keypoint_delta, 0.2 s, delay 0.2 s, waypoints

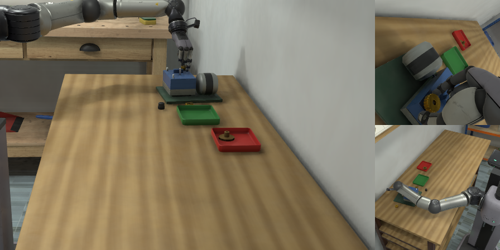R 12 460 1845, -1 100 2, 34 2 -94, 17, tips 13 20 104, 12 61 106, 6 37 53, -8 35 47. Base. Camera 549, 1 34 94, 100 -4 0

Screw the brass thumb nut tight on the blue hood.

R499499500474500472528500518t500498500m500499506r500499504 B500500500
